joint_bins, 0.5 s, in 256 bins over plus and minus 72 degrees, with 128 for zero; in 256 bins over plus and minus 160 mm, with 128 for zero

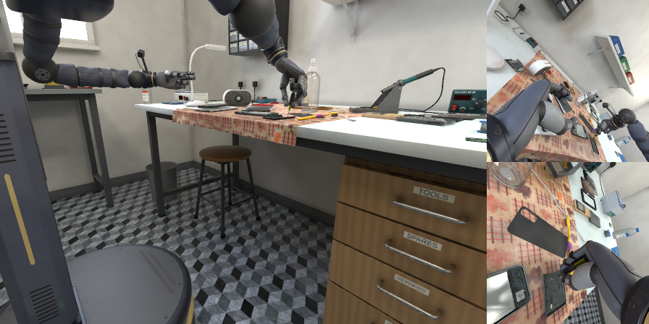R joints 49 19 -55 73 15 -105 76, 589 -212 809, -28 -11 -95, 68 -73 -11, 5, tips 15 35 125, 24 54 126, 6 56 125, -10 40 63, -21 39 57. L joints -17 27 7 103 121 -36 -3, 471 230 904, 29 -96 0, -96 -29 0, 35, tips 15 -22 124, 24 -72 125, 6 -72 125, -10 -40 66, -22 -39 59. Torso joints 703. Base. Camera -69 -724 856, 63 72 -29, 75 -66 0

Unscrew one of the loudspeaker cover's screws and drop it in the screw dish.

128 129 128 131 128 126 128 0 128 128 128 128 128 128 128 128 128 128 128 128 128 128 128 128 128 128 128 128 128 128 92 128 128 128 128 128 128 128 128 128 128 128 128 128 128 128 128 128 128 128
